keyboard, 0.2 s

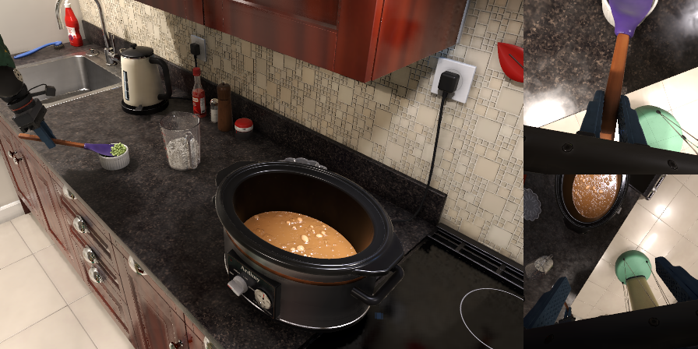R -101 76 646, 0 100 0, -4 0 -100, 110. L -621 661 1125, 34 94 5, 17 -1 -98, 19. Camera 1670, 0 57 82, 100 -1 0

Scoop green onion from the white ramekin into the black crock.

L> a7 f3 s2 l2 x19
